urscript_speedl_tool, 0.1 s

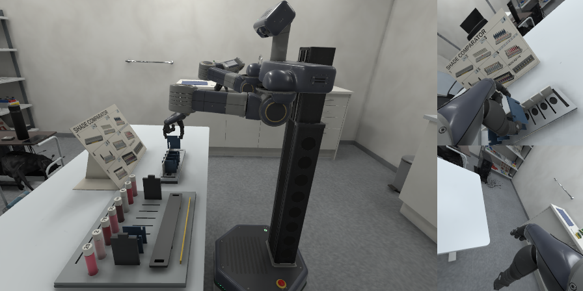R 31 285 1627, 0 100 0, -78 0 63, 96, tips 15 -12 123, 21 106 124, 4 106 125, -13 107 122, -28 104 102. L -208 401 1065, 0 100 -1, 100 0 2, 39, tips 15 -10 124, 15 -83 126, 6 -45 63, -10 -43 56, -22 -42 51. Base. Camera 550, 1 38 92, 100 -4 0

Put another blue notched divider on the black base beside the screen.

speedl(in_tool([0.000, 0.000, 0.000, 0.00, 0.00, 0.00]), a=5) # right
rq_move(0) # right
set_thumb([0.000, 0.000, 0.000]) # right
set_index([0.000, 0.000, 0.000]) # right
set_middle([0.000, 0.000, 0.000]) # right
set_ring([0.000, 0.000, 0.000]) # right
set_little([0.000, 0.000, 0.000]) # right
speedl(in_tool([-0.005, 0.004, 0.050, 0.00, 0.00, 0.00]), a=5) # left
rq_move(192) # left
set_thumb([0.000, 0.000, 0.000]) # left
set_index([0.000, 0.000, 0.000]) # left
set_middle([0.000, 0.000, 0.000]) # left
set_ring([0.000, 0.000, 0.000]) # left
set_little([0.000, 0.000, 0.000]) # left
set_base([0.000, 0.000, 0.00])
